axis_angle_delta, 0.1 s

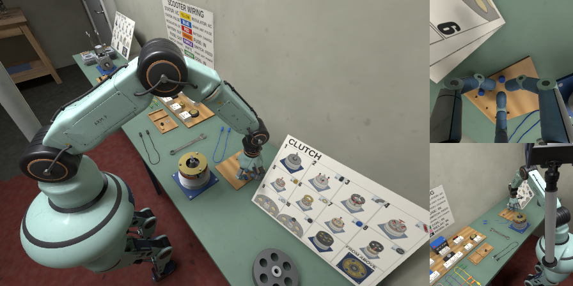R 496 -241 36, 0 0 -100, -50 86 0, 17, tips 0 -19 131, 13 8 131, -13 8 131. Base. Camera 109 -535 736, 41 55 -73, 79 -61 -2

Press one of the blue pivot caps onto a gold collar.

position: 0.0 0.0 0.0; gripper: 2.1; thumb: 0.0 0.0 0.1; index: 0.3 0.2 0.2; middle: -0.3 0.1 0.2
base: 0.0 0.0 0.0
